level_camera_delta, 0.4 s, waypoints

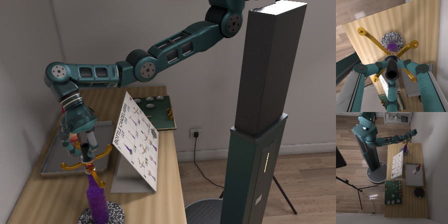R -267 552 684, 0 100 1, -75 0 66, 27, tips 0 -21 152, 19 11 152, -19 11 153. Base. Camera 901, -1 52 85, 100 2 0

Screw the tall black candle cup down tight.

R500499500500497500482t500503499i497498499m505497499
